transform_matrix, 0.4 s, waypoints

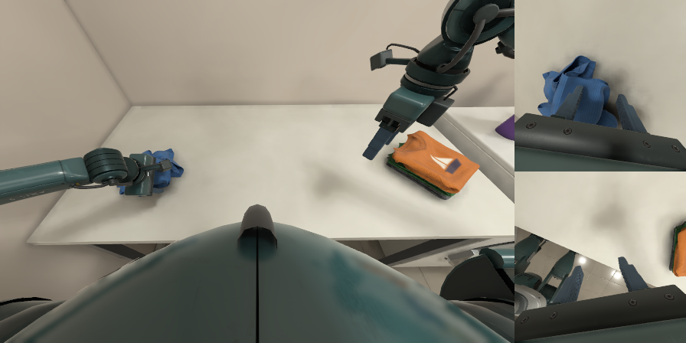R 367 -253 1058, -1 0 -100, 64 -77 -1, 61. L 428 320 845, 45 3 -89, -89 -1 -45, 57. Base. Head 0 52. Camera 104 0 1306, 62 0 -79, 0 -100 0
right matrix: 0.769 0.639 -0.012 0.367 0.640 -0.769 0.003 -0.253 -0.008 -0.010 -1.000 1.058; gripper: 0.061
left matrix: 0.023 -0.892 0.452 0.428 -1.000 -0.012 0.027 0.320 -0.019 -0.452 -0.892 0.845; gripper: 0.057
base: 0.000 0.000 0.000
head: 0.001 0.907

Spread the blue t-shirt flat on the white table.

right matrix: 0.769 0.640 -0.012 0.367 0.640 -0.769 0.003 -0.253 -0.008 -0.010 -1.000 1.058
left matrix: 0.023 -0.882 0.470 0.434 -1.000 -0.021 0.009 0.320 0.002 -0.470 -0.882 0.834
head: 0.000 0.906
